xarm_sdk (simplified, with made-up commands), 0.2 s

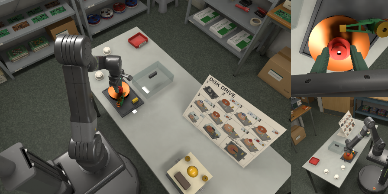R 395 260 71, 0 0 -100, -85 -53 0, 41. Base. Camera 81 -389 1100, 33 41 -85, 79 -62 1
arm.set_servo_cartesian([394.9, 260.4, 71.2, 179.8, 0.0, -57.7])
arm.set_gripper_position(317)
base.move(0.0, 0.0, 0.0)

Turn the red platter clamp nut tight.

arm.set_servo_cartesian([394.8, 260.6, 71.6, 180.0, 0.0, -29.7])
base.move(0.0, 0.1, 0.0)
